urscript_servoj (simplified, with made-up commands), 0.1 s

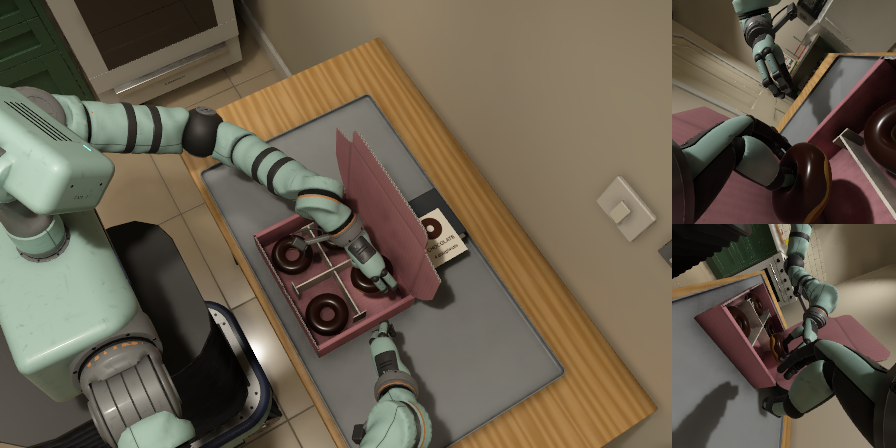R joints 0 79 3 116 130 -55 -61, 422 -322 126, 44 14 -89, 15 96 23, 36, tips 12 15 104, 17 63 106, 3 64 105. L joints 64 7 -51 83 -147 58 153, 476 -201 97, 25 -26 -93, -14 94 -31, 21, tips 13 -21 105, 18 -55 105, 3 -55 105. Torso joints 250. Base. Camera 201 -485 1192, 22 35 -91, 87 -50 1
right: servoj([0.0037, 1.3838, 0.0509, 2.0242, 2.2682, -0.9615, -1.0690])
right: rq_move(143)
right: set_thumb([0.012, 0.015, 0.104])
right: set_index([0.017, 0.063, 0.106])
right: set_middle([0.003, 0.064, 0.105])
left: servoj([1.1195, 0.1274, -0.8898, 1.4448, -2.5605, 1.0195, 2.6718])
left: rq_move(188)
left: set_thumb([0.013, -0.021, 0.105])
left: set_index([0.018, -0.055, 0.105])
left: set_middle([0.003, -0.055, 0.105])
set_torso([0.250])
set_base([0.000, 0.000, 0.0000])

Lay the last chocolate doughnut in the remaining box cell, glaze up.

right: servoj([0.0030, 1.3832, 0.0518, 2.0232, 2.2695, -0.9624, -1.0701])
right: rq_move(142)
right: set_index([0.017, 0.063, 0.105])
right: set_middle([0.003, 0.063, 0.105])
left: servoj([1.1166, 0.1305, -0.8968, 1.4430, -2.5573, 1.0085, 2.6753])
left: rq_move(235)
left: set_thumb([0.013, -0.027, 0.103])
left: set_index([0.018, -0.052, 0.104])
set_base([0.000, 0.000, 0.0001])
